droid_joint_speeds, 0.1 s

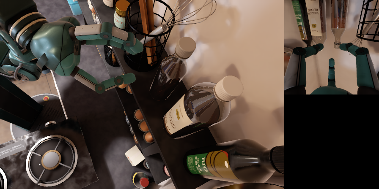R joints -8 87 87 -28 -108 -66, 713 67 806, 95 29 -9, -21 84 50, 52, tips 0 -35 152, 29 17 152, -29 17 152. Torso joints 832. Camera 762 -108 1093, -2 38 -93, 93 35 13

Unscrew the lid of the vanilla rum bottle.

[-0.08, 0.11, 0.07, 0.02, 0.06, -0.01, 0.65, 0.000, 0.000, 0.000, 0.000, 0.000, 0.000, 0.000, 0.000, 0.000, 0.000]
